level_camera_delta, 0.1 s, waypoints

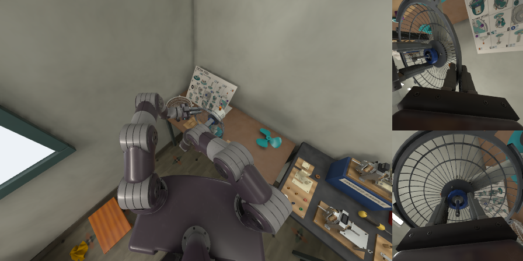R 92 689 512, 68 0 74, -19 97 18, 46. L 21 648 581, 94 21 28, -21 -32 93, 13. Base. Camera 904, 0 84 55, 100 0 0

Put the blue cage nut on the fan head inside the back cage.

R504500504500499501490 L501500500500500500487 B500500500
